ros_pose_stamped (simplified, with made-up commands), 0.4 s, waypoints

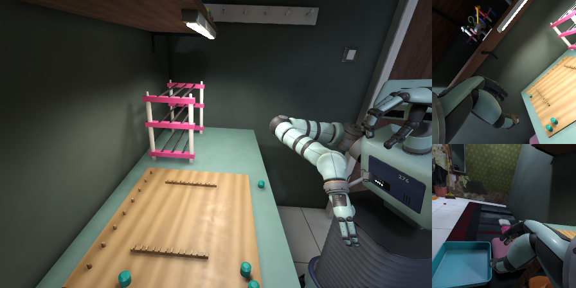R 434 133 71, -31 42 -86, 73 68 7, 39, tips 12 13 105, 18 64 105, 4 65 106. L 541 171 385, 42 -7 -90, -89 16 -43, 40, tips 13 -11 105, 17 -64 105, 4 -65 106. Base. Camera 895 429 512, -21 -88 -42, -98 21 4
right_pose: {position: {x: 0.4344, y: 0.1335, z: 0.0709}, orientation: {x: -0.375, y: -0.887, z: -0.137, w: 0.231}}
right_gripper: {position: 0.0388}
right_thumb: {thumb_x: 0.0116, thumb_y: 0.0131, thumb_z: 0.1045}
right_index: {index_x: 0.0180, index_y: 0.0644, index_z: 0.1054}
right_middle: {middle_x: 0.0037, middle_y: 0.0647, middle_z: 0.1055}
left_pose: {position: {x: 0.5409, y: 0.1712, z: 0.3846}, orientation: {x: -0.627, y: 0.748, z: -0.168, w: 0.140}}
left_gripper: {position: 0.0404}
left_thumb: {thumb_x: 0.0129, thumb_y: -0.0115, thumb_z: 0.1045}
left_index: {index_x: 0.0175, index_y: -0.0644, index_z: 0.1052}
left_middle: {middle_x: 0.0038, middle_y: -0.0646, middle_z: 0.1055}
base: {forward: 0.0000, left: 0.0000, turn_left: 0.000}

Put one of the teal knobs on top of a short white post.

right_pose: {position: {x: 0.4639, y: 0.0516, z: 0.0710}, orientation: {x: -0.499, y: -0.854, z: 0.006, w: 0.149}}
right_gripper: {position: 0.0374}
right_thumb: {thumb_x: 0.0125, thumb_y: 0.0145, thumb_z: 0.1045}
right_index: {index_x: 0.0180, index_y: 0.0644, index_z: 0.1051}
right_middle: {middle_x: 0.0037, middle_y: 0.0643, middle_z: 0.1055}
left_pose: {position: {x: 0.5416, y: 0.1698, z: 0.3844}, orientation: {x: -0.627, y: 0.748, z: -0.166, w: 0.141}}
left_gripper: {position: 0.0406}
left_thumb: {thumb_x: 0.0127, thumb_y: -0.0110, thumb_z: 0.1044}
left_index: {index_x: 0.0177, index_y: -0.0653, index_z: 0.1059}
left_middle: {middle_x: 0.0039, middle_y: -0.0647, middle_z: 0.1052}
base: {forward: -0.0001, left: 0.0001, turn_left: 0.000}
